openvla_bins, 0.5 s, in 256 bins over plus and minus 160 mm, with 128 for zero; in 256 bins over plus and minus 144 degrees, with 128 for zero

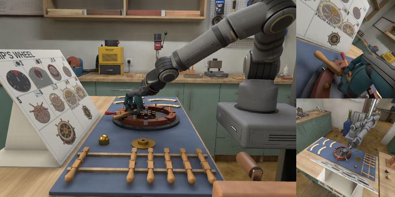R -59 54 788, -17 94 31, -70 -33 63, 0, tips 15 29 90, 16 47 92, 6 38 53. Base. Camera 268, 1 -98 -21

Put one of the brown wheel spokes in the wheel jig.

129 129 128 127 130 129 0 129 128 128 128 128 128 128 128 128 128 128 128
